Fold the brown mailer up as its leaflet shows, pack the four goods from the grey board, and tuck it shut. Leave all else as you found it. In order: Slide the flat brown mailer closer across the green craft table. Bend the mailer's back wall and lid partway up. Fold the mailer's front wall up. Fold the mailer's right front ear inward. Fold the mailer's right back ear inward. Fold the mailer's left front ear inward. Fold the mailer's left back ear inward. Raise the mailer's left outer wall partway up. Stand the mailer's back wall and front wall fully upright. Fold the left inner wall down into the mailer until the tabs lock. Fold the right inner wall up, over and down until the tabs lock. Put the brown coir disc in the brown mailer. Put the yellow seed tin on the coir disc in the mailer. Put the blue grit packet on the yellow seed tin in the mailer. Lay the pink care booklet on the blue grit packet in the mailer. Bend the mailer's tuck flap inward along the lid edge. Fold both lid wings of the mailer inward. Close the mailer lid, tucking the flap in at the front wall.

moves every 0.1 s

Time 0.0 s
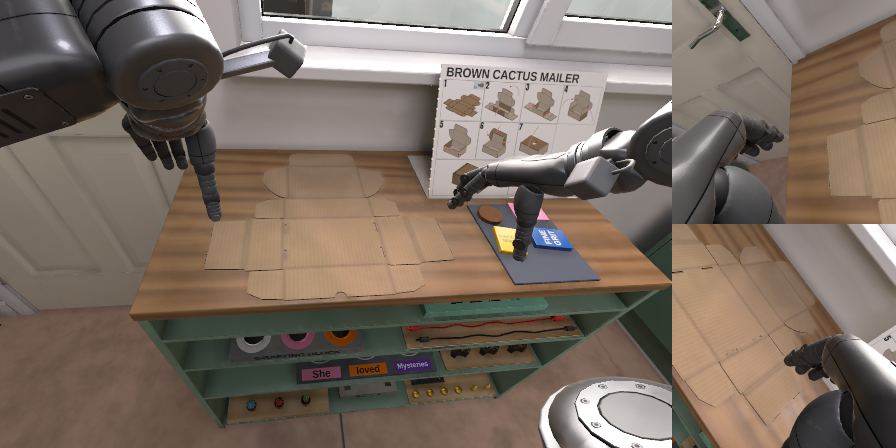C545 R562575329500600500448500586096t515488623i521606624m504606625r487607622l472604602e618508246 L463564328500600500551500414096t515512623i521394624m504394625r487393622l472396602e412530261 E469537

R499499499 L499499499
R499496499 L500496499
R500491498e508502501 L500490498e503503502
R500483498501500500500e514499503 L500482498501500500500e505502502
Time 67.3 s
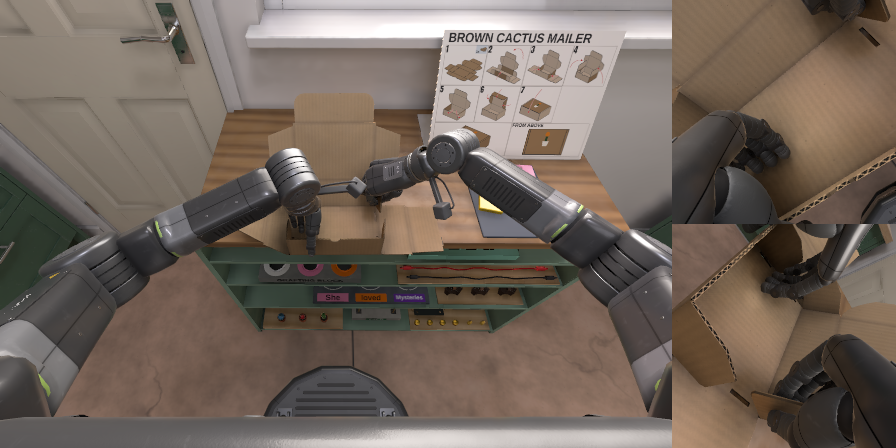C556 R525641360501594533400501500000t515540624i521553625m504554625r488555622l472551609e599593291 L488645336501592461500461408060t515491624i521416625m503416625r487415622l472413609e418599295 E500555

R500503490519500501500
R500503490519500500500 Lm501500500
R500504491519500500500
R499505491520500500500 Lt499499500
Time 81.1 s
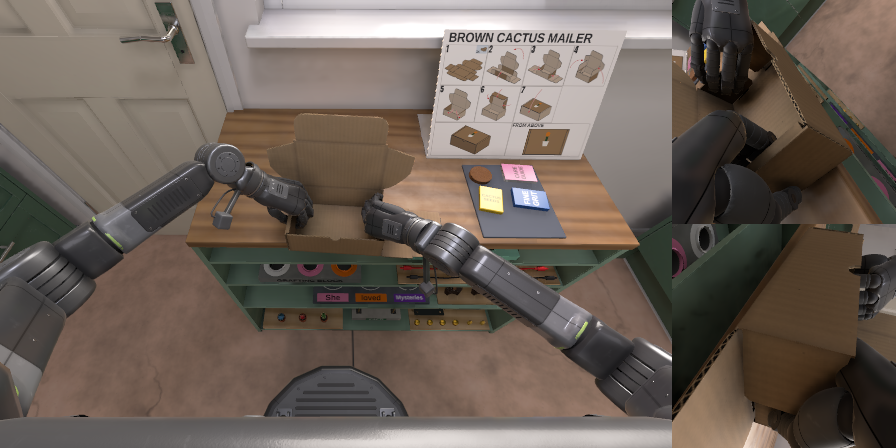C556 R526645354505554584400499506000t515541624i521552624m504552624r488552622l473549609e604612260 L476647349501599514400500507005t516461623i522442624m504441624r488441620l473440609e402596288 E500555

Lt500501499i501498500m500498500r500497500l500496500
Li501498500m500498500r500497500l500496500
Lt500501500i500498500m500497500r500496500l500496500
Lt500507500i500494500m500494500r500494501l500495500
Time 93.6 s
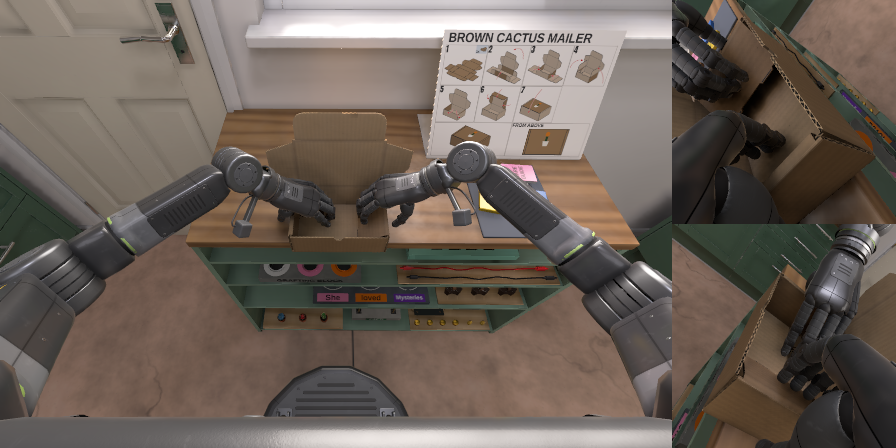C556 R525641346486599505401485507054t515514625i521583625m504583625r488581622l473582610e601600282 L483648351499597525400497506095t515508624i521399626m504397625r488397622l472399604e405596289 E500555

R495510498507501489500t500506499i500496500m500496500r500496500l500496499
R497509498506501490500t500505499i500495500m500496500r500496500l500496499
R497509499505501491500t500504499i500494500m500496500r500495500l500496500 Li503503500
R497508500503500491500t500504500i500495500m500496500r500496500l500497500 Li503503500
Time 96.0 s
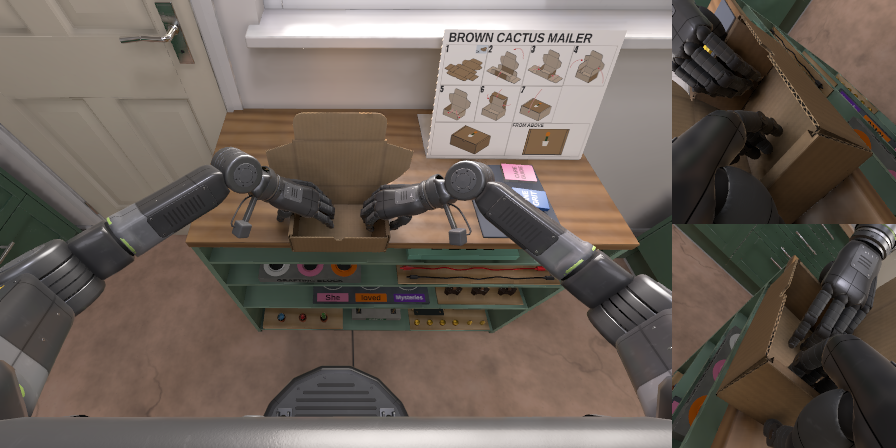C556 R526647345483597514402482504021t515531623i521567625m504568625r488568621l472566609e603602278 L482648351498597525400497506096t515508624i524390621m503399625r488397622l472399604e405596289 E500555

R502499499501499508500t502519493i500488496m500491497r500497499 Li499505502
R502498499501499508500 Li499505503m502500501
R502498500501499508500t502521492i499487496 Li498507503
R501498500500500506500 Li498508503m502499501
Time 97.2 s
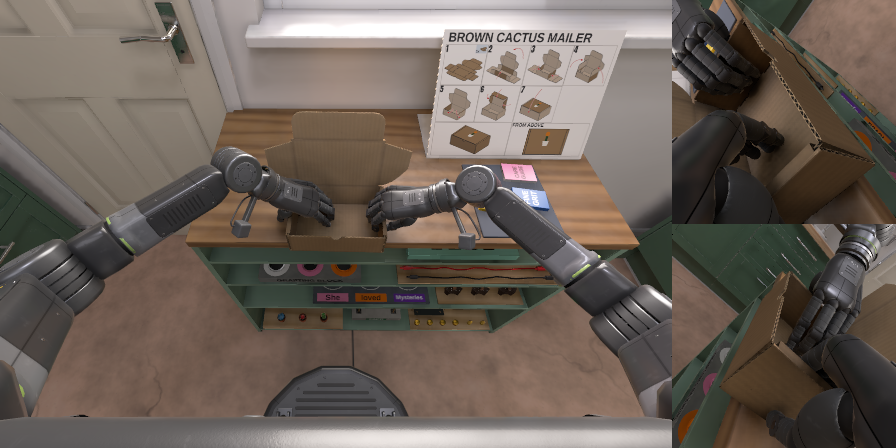C556 R527647345471595515404471502005t516539622i521558624m504559624r488562621l472564609e603603276 L482648351499597525400497507096t515508624i520398625m505397626r488397622l472399604e405596289 E500555

R500497500500500503500t503528487i499488496m500492498r500497499
R500497500500500503500t503529486i499487495
R500497500500500504500t503530485i500486495m501491497
Rt503532484i500485494m501491496 Li501506501m500498499
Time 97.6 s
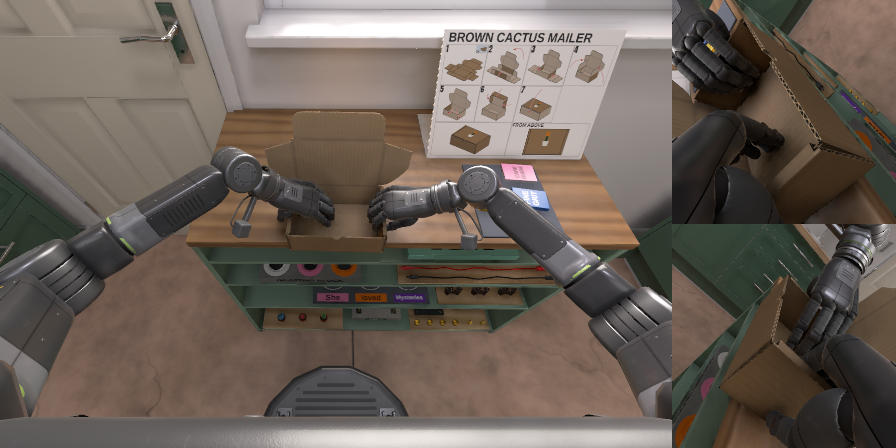C556 R527647345468594514405467502004t516538623i521557624m504558625r487561620l472564609e603604275 L482648351499597525400497507095t515508624i520398625m505397626r488397622l472399604e405596289 E500555

Rt503533483
Rt504534482r501497499 Li502506501
R500497500501501502500t504534481i499484493m500491495l500495499 Li502506502m499501500
Rt504535480m500490495 Lm499502500
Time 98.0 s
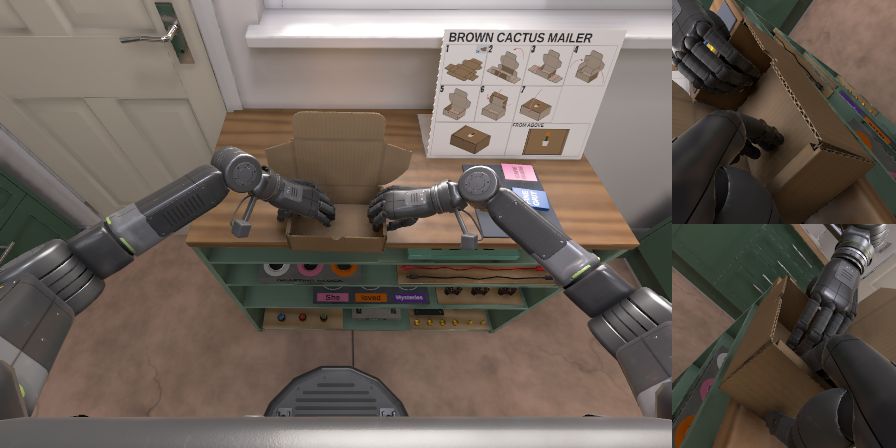C556 R527647345468594514406467502004t516538623i522557624m504558624r488561620l472564609e603604275 L482648351499597525400497507096t515508624i520397625m505396625r488397622l472399604e405596289 E500555

Rt504536479i498483492
Li502507502
Rt503530484i499487494m501492496r500498500l500497500 Li503507502
Rt502523490i502491497m501494498r500499500l501498500
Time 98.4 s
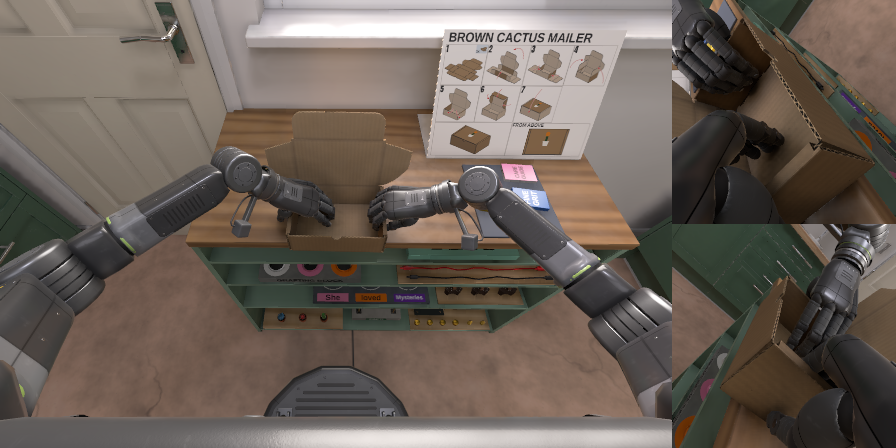C556 R527647345468594514406467501004t516538623i519557624m504558625r488561621l471564609e603604275 L482648351499597525400497507096t515508624i520398625m504397625r488397622l472399604e405596289 E500555

Rt501516494i502495498m501496498 L498491498500499503500
Rt500512496i501497499m500497499r500499500 L498469498500498503500
R500498499t499509497i500498500l500496499 L498448497500497502500
Rt499506498m500497499l500496499 L499437494500497501500i500498499
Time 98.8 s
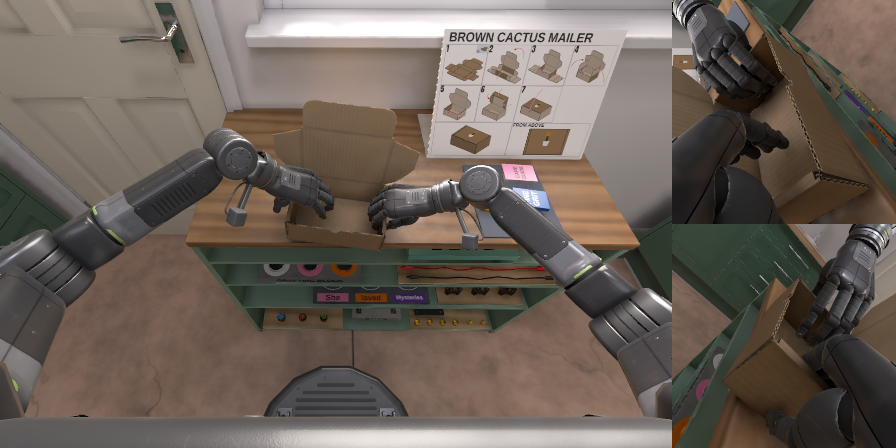C556 R527646345467593515406466502006t516538623i521560625m504559625r488560621l472562609e603604274 L482635350497597524400495504092t515508624i523404627m504397625r488397622l472399604e403593290 E500555

R503500500500500497500t498505498i500496499l500500501 L499452492500497501500i499495498
R508500505500500492500t498504499l500501501 L500473495i498494498
R516500511500500489500t498504499i500497499m500498499
R524500515499500489500t498504499i500499500l501498499 Li499498500
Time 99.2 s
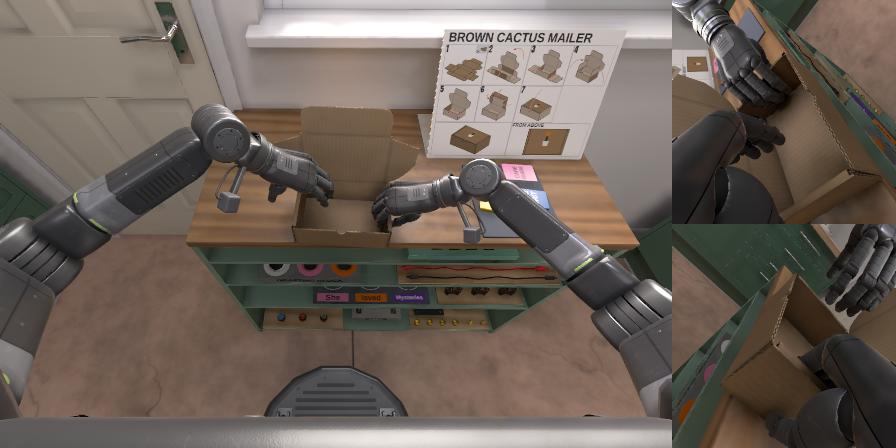C556 R531647348476596515403476502007t516537624i521559625m504559625r488560621l472562610e604602277 L482626349495597524400495501096t515508624i521398625m504397625r488397622l472399604e401589292 E500555

R529499517499500490500t498505499
R531499518500499490500m500497499l500499500
R531500518500499490500i500497499l500501500
R531500518500499489500m500496499
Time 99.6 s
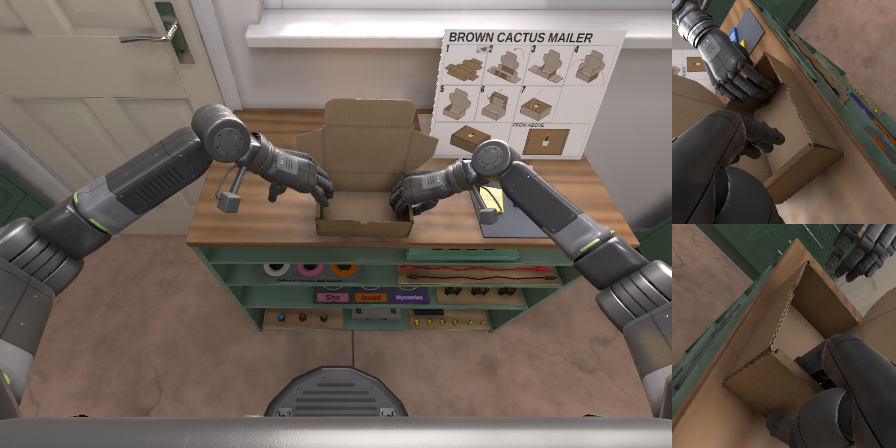C556 R543647355489598514401488501006t515538624i521559625m504559625r488560621l473562609e604597281 L482626349495597524400495502096t515508624i521398625m504397625r488397622l472399604e401589292 E500555

R526500516500500488500
R520501513500500487500t500505499
R513501509500500490500t500502499i500499500m500498499
Rt501500500i500501500m500500499
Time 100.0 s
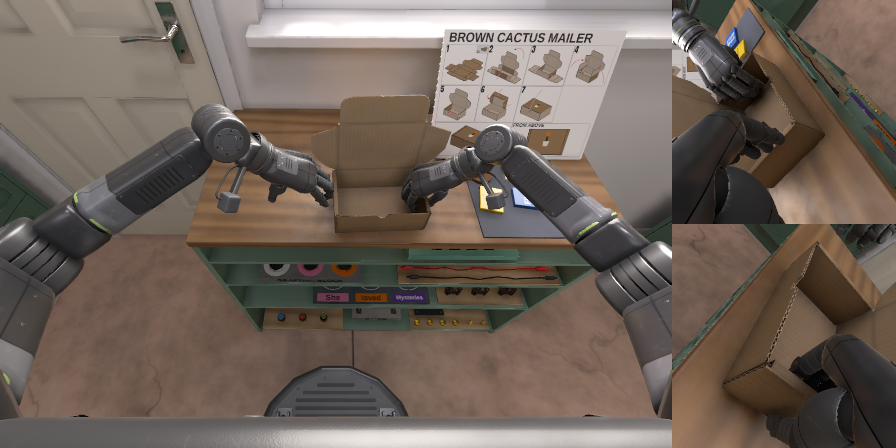C556 R551647360503599514400503501007t514537624i521558625m504559625r488560621l473562609e604593286 L482626349495597524400495502096t515508624i521398625m504397625r488397622l472399604e401589292 E500555

Rt500499500m500501500r500501500l500501500
Rt500499500i500502500m500502500r500502500l500502500
Rt500498500i500503500m500502500r500503500l500503500
Rt500496500i500504500m500504500r500504500l500504500
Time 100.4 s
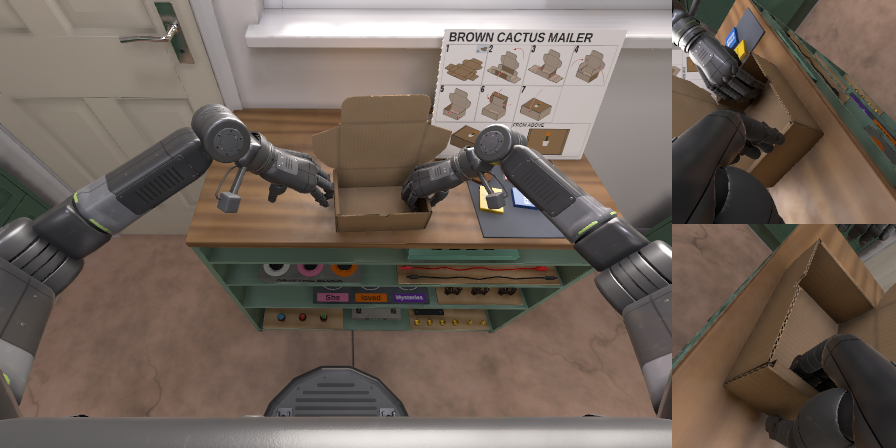C556 R551647360503599514400503501011t515535624i521561625m503561625r488563621l473565609e603593286 L482626349495597524400495502096t515508624i521398625m504397625r488397622l472399604e401589292 E500555

Rt500493500i500506500m500507500r500506500l500505500
Rt500493500i500504500m500505500r500503500
hold
hold
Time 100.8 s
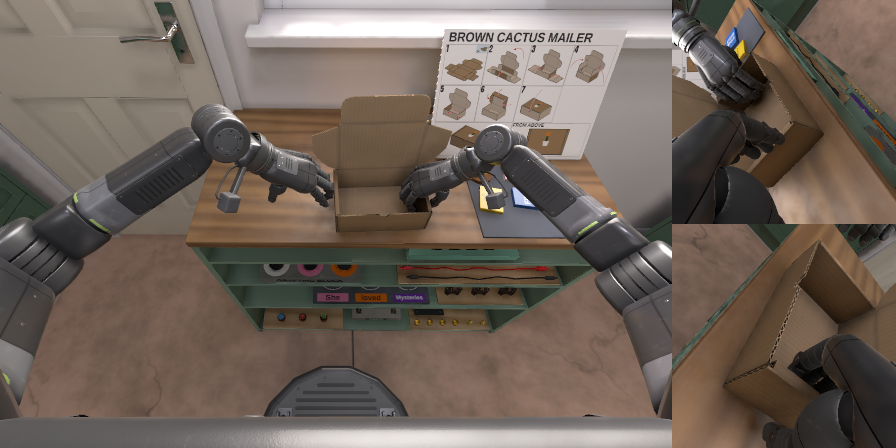C556 R551647360503599514400503501023t514528624i521566625m503567625r488567621l473569609e603593286 L482626349495597524400495502096t515508624i521398625m504397625r488397622l472399604e401589292 E500555

R500487499498500500500
R500469498495500501500
R501454497493500502500
R501449496492500503500e505479510
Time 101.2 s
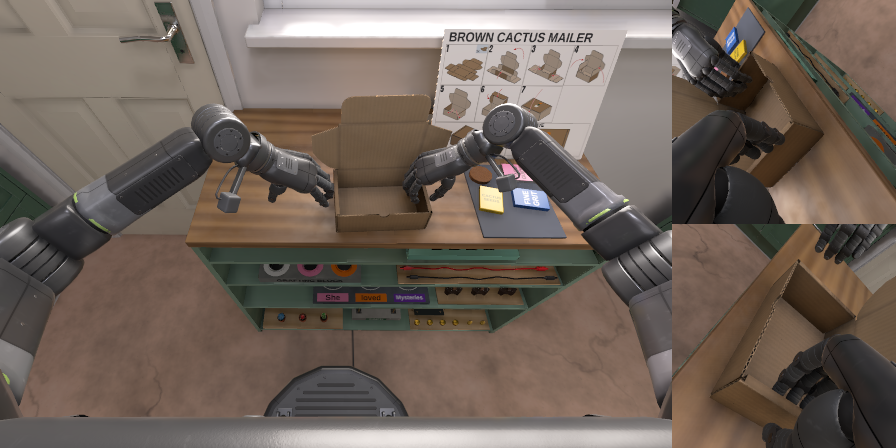C556 R551636359501600507400501501024t514528624i521566625m503567625r488566621l473569609e604590288 L482626349495597524400495502096t515508624i521398625m504397625r488397622l472399604e401589292 E500555

R507462495493500502500
R514482495494500501500
R515499495495500500500
hold
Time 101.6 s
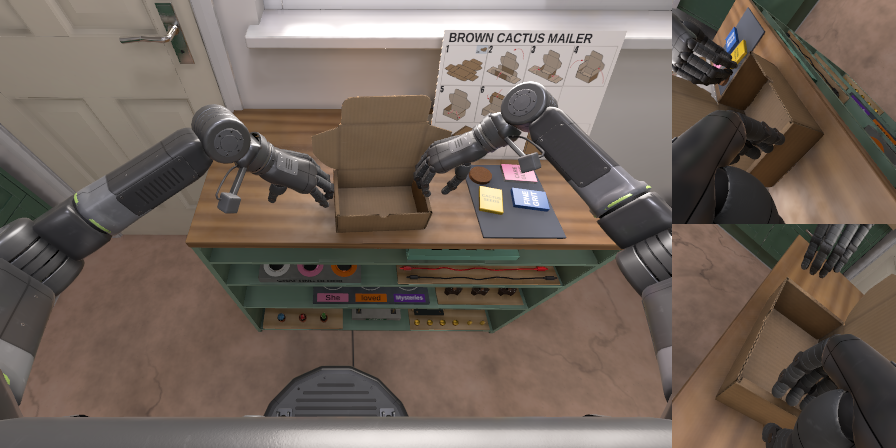C556 R556630358500600500400500501024t514528624i521566625m503567625r488566621l473569609e606585289 L482626349495597524400495502096t515508624i521398625m504397625r488397622l472399604e401589292 E500555

hold
hold
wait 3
R500498498 L499498499
R500498497
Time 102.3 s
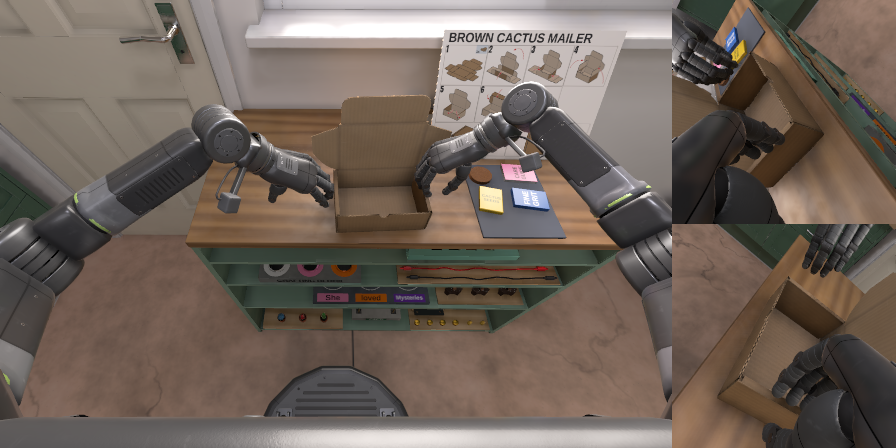C556 R556630358500600500400500501024t514528624i521566625m503567625r488566621l473569609e606585289 L482626349495597524400495502096t515508624i521398625m504397625r488397622l472399604e401589292 E500555

hold
hold
L500499499
hold
R499500503500498500500
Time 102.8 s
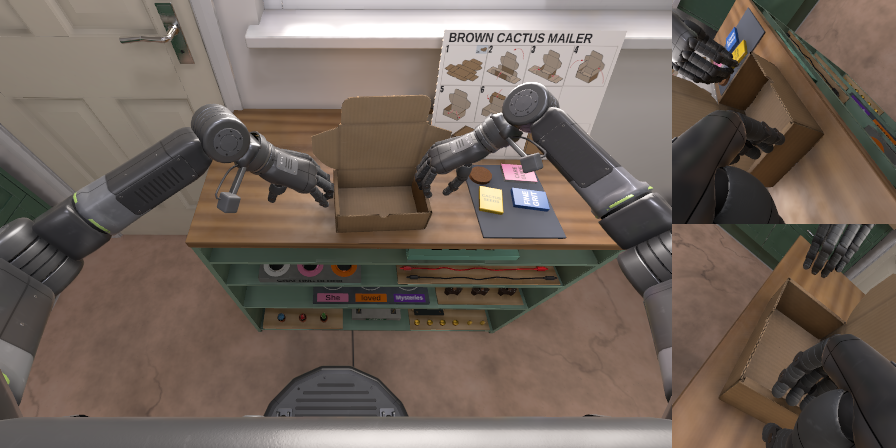C556 R556629357500600500400500501024t514528624i521566625m503567625r488566621l473569609e607585289 L482626349495597524400495502096t515508624i521398625m504397625r488397622l472399604e401588292 E500555

R497501508500495500500
R497503510500494500500
R498506506
R500508502
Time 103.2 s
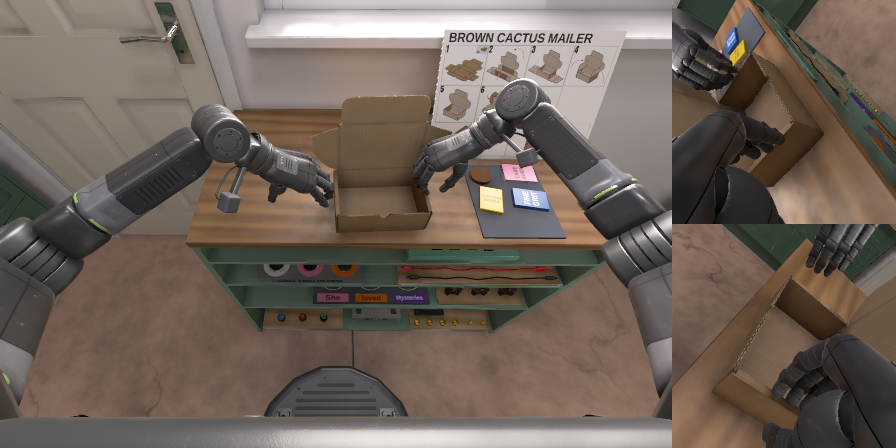C556 R555631360500600499400500495023t514528624i521565625m503567625r488566621l473569609e603585292 L482626349495597524400495502096t515508624i521398625m504397625r488397622l472399604e401589292 E500555

R501508499
R502511499
R502514499i499502501m501500501
R503516499
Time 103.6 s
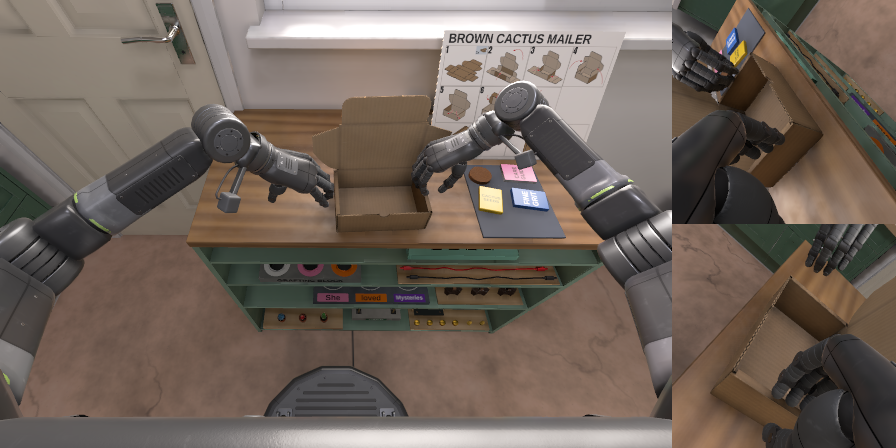C556 R555632361498600500400498495022t514528624i521564624m504566624r488566621l473569609e602586294 L482626349495597525400495502096t515508624i521398625m504397625r488397622l472399604e401589293 E500555

hold
Ri499504502
hold
Ri499505502m500502502
Ri499506502
hold
Ri499506502m500502502 L501500502
Ri499507502 L501501503
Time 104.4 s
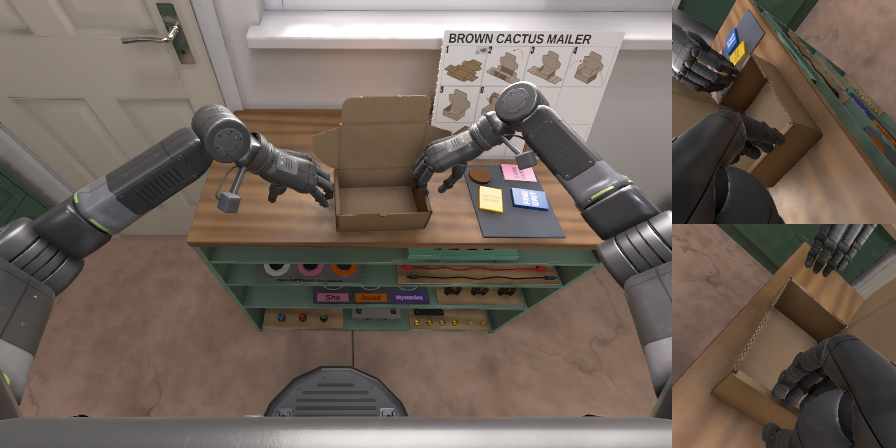C556 R555632362498600500400498495022t514527624i521564625m504566625r488566621l473569609e602586294 L482626349495597525400495502096t515508624i521398625m504397625r488397622l472399604e401589293 E500555

Rm500503502 L502501504
Ri499507502
Ri499508502 L501500502
hold
Rt501499500i500509502m500504502r500502501l499501500 Lt500498501i500499500m500502501l500502501
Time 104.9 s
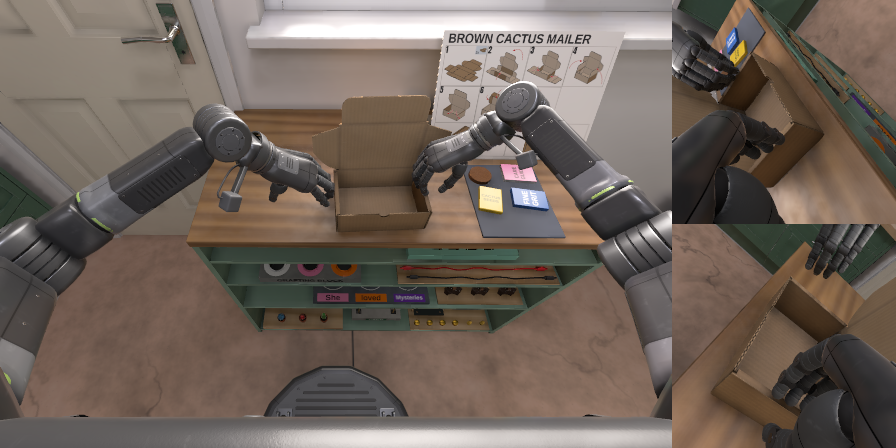C556 R555632362498600500400498494023t514527624i521565625m504566625r488566621l473569609e602586294 L482626350495597525400495502096t515508624i521398625m504397625r488397622l472399604e402589294 E500555

R502506499500504498500t501493500i499516501m500510501r500507501l499507500 L496498501498495498500t500492500i500505500m500508500r500506500l500506503
R502493499500508498500t500488500i499524501m500517501r500512500l500511500 L490496500496489496500t500487500i500510500m500512500r500511500l500510504
R501483499500513498500t500484500i499531499m500521500r500513500l500516500 L485495498495484494500m500512500r500511500l500511503
R500474498500516499500t500482500i500514498m500523499r500515500l501514500 L483493496495482493500t500490499i500505498m500512500r500511500l500510502
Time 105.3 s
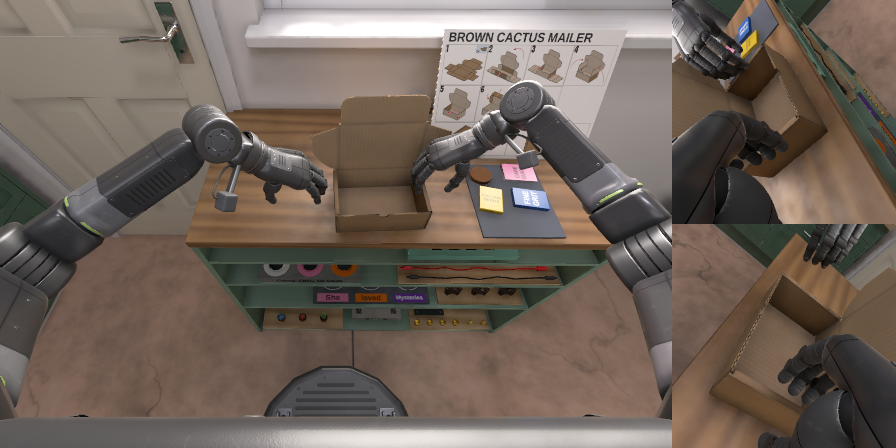C556 R556629360499600500400499503054t515516624i520588626m504582626r488578622l472581609e604585290 L479625349497598520401499490073t515497624i521408626m504409625r488407622l472410609e398589289 E500555

R505476496500518499500i501503499m500510499r500513500 L482493495495481493500t500494500i500507499m500505500r500510500
R512481494500519499500i501496500m500502500 L482492495495481493500t500494500i500509500m500505500r500504500l500502500
R519488495500519500500m500497500l499503499 L483494496495482493500i500506500r500504500e483497485
R523493495500518500500e522494480 L483494497494482493500t500499500i500501500m500501500
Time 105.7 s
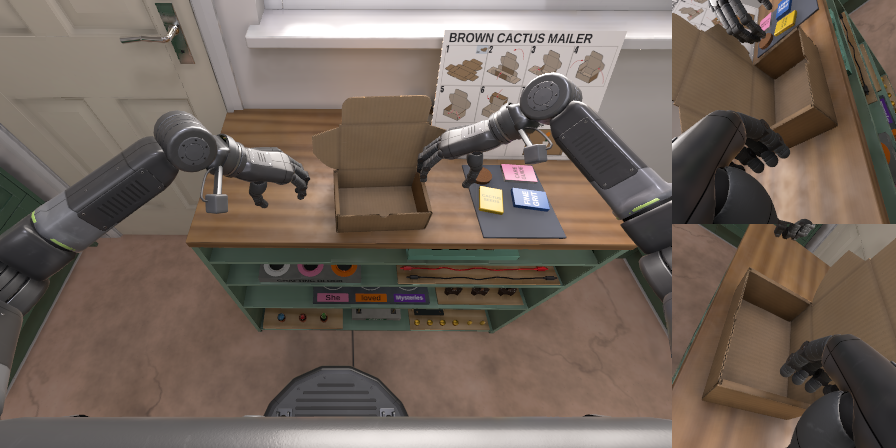C556 R560622359500600500404500527072t515504624i521591625m504591625r488590622l473590609e612584285 L472623347502599513406507466058t515489624i521416625m504417625r488415622l472416609e392589284 E500555

R524496494500518500500e521493479 L483494497494482493500t500494500i500502500m500501500
R523496494500518500500 L483494496495482493500t500500501i500501500r499500500l500499500
R516497495500514500500 L483494496495482493500t500501500i500502500
R508498497 L483494495495482493500t500502500
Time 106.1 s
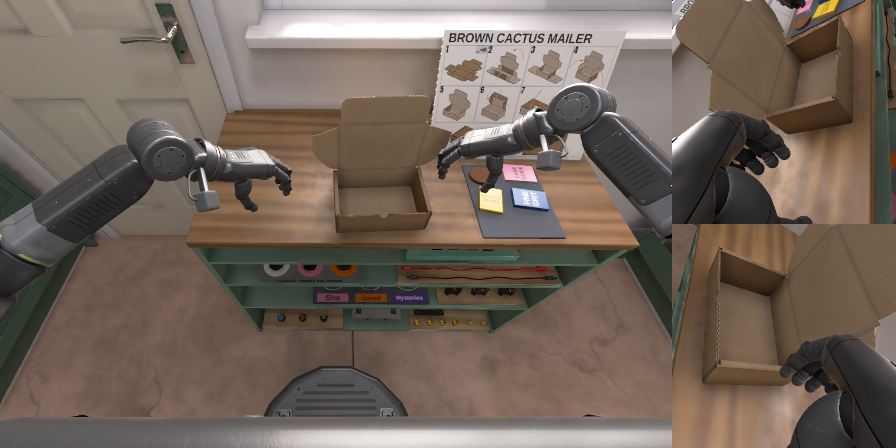C556 R568621358500600500412500548072t515503624i521590625m504591625r488591622l472592608e619581278 L466621346509599507418512444056t515488625i521417625m504417625r487417622l472415609e386588277 E500555

L482494497495481493500l500501500
L482494496495482493500r501500500
L483494496494482493500
L483493496494482493500
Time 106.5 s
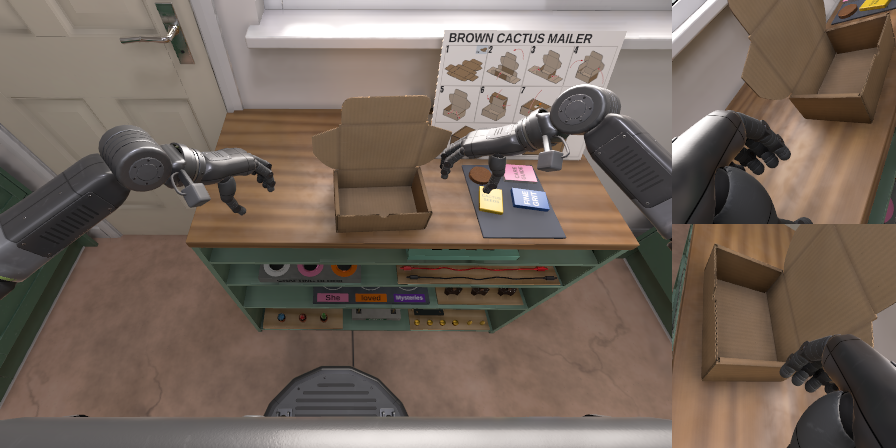C556 R569621358500600500413500550072t515503624i521590625m504591625r488591622l472592608e619581277 L460619345517598503436514425056t515488624i521418625m504417625r488417622l472416609e381586271 E500555

L483494496494482493500
L483494496495482494500
L483495495495482494500
L483494495495482493500
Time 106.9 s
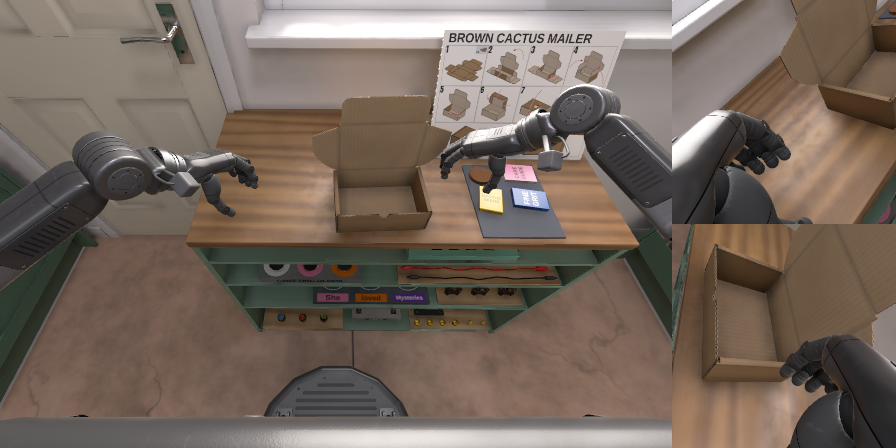C556 R569621358500600500413500550072t515503624i521590625m504591625r488591622l472592608e619581277 L454617343525597501457512411056t515488624i521418625m504417625r488417622l472416609e377585265 E500555

L482494496495482493500
L483494496495482493500
L487495497496486495500
hold
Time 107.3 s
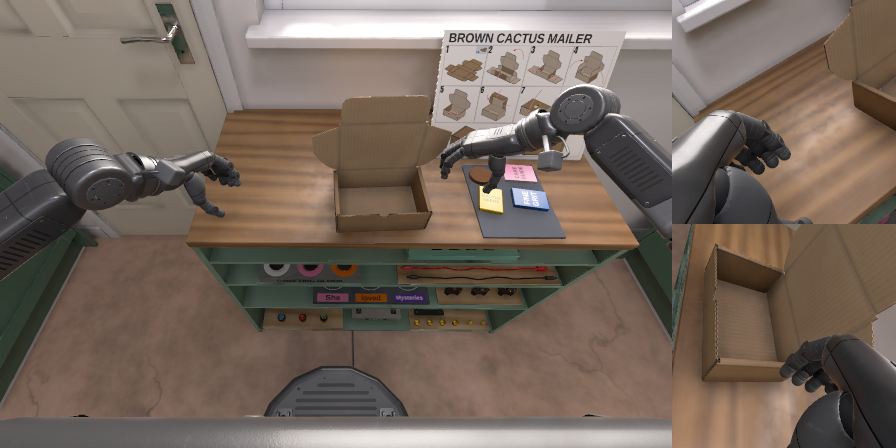C556 R569621358500600500413500550072t515503624i521590625m504591625r488591622l472592608e619581277 L448615342534594502480509403056t515488624i521418625m504417625r488417622l472416609e374582260 E500555

hold
hold
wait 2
L500499497
L499499497
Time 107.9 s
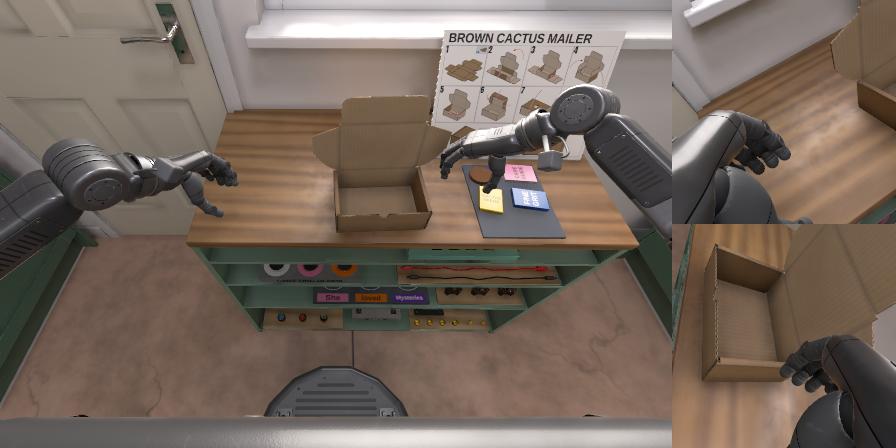C556 R569621358500600500413500550072t515503624i521590625m504591625r488591622l472592608e619581277 L448614342534594502481509402056t515488624i521418625m504417625r488417622l472416609e373582259 E500555

hold
hold
hold
B501495500
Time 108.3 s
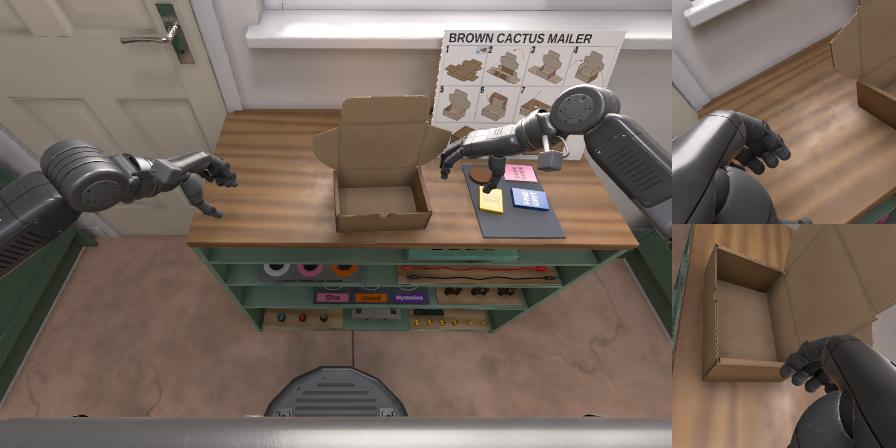C556 R569621358500600500413500550072t515503624i521590625m504591625r488591622l472592608e619581277 L447614341534594502481509402056t515488624i521418625m504417625r488417622l472416609e373582259 E500555

B503483499
B506468498
R506502500500500501500 B509456497
B510451497
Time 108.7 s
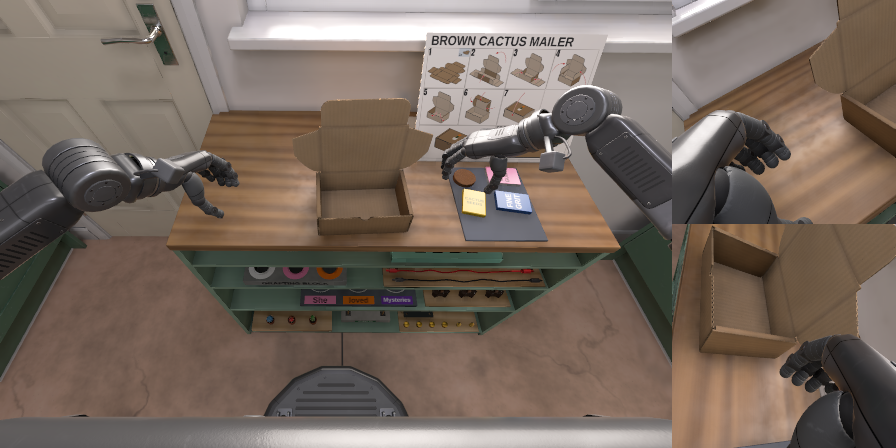C556 R570621358500600500413500550072t515503624i521590625m504591625r488591622l472592608e618581277 L449614342534594502481509402056t515488624i521418625m504417625r488417622l472416609e372582259 E500555

B508456497
B506468498
B503486499
hold
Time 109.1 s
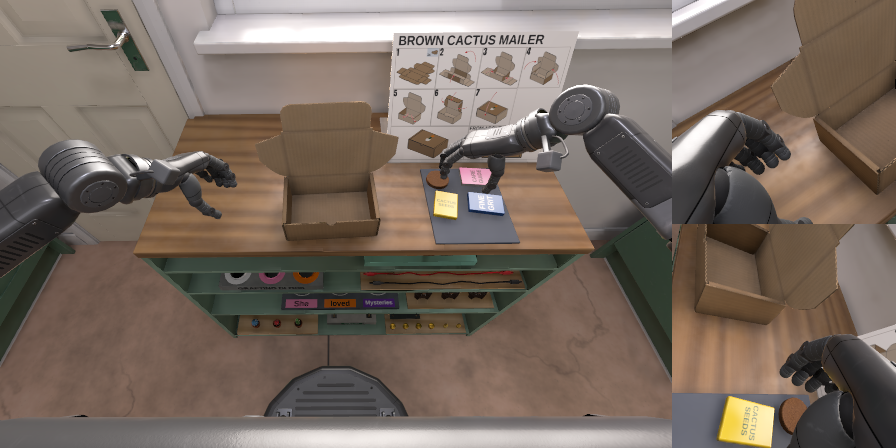C556 R567622357499600500413499550072t515503624i521590625m504591625r488591622l472592608e617581277 L446614341534594502481509402056t515488624i521418625m504417625r488417622l472416609e370581258 E500555

hold
R498498499
hold
L506498500
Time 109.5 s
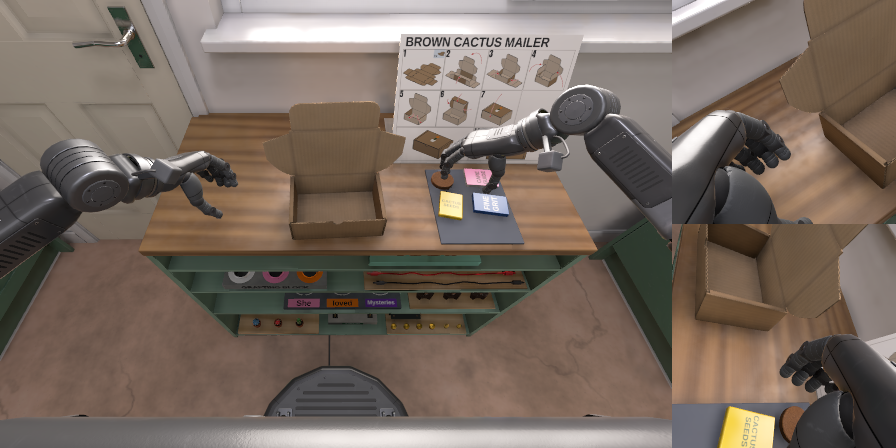C556 R569621358500600500413500550072t515503624i521590625m504591625r488591622l472592608e620581277 L448615342534594502481509402056t515488624i521418625m504417625r488417622l472416609e374582259 E500555

hold
hold
hold
R498507515
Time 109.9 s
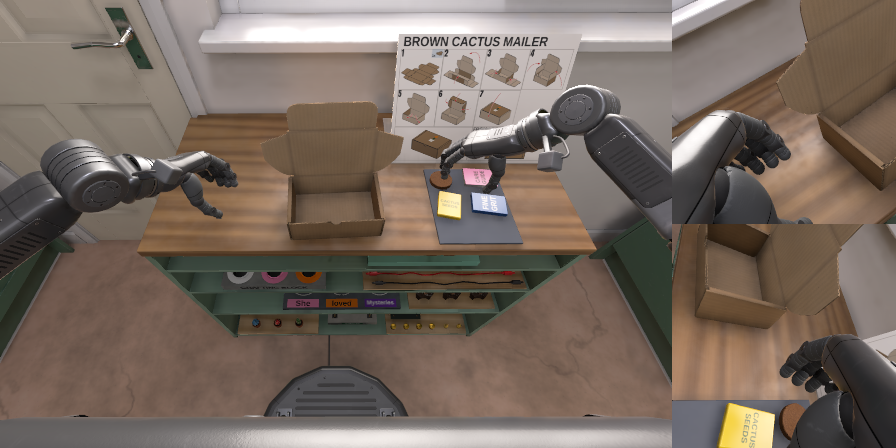C556 R569621358500600500413500550072t515503624i521590625m504591625r488591622l472592608e619581277 L447614341534594502481509402056t515488624i521418625m504417625r488417622l472416609e373582259 E500555

R499517532
R498523544
R498523545
R498523544
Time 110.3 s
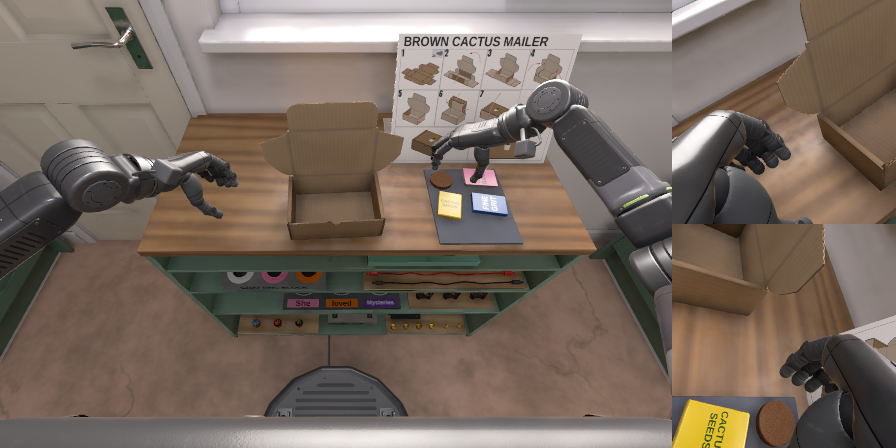C556 R568630373499600499413500550072t515503624i521590625m504591625r488591622l472592608e609584288 L447615341534594502481509402056t515488624i521418625m504417625r488417622l472416609e373582259 E500555

R499521541501500499500
R499514527
hold
R501500501
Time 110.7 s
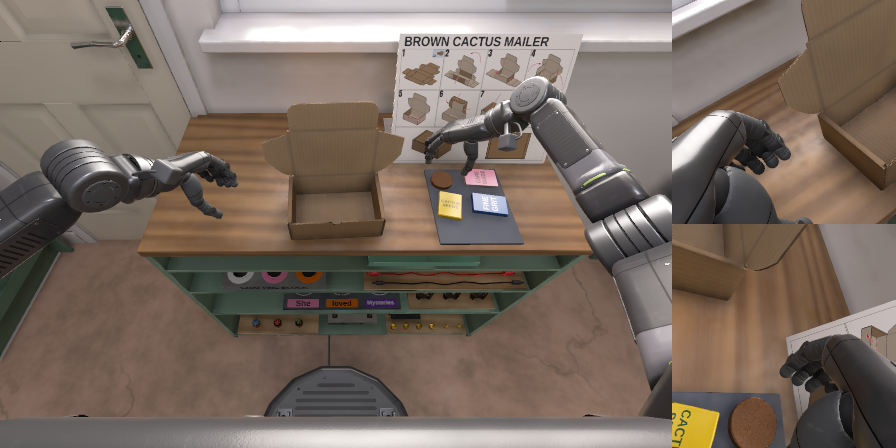C556 R568635383500600500413500549072t515503624i521590625m504591625r488591622l472592608e598583297 L448615341534594502481509402056t515488624i521418625m504417625r488417622l472416609e373582258 E500555

hold
hold
hold
hold
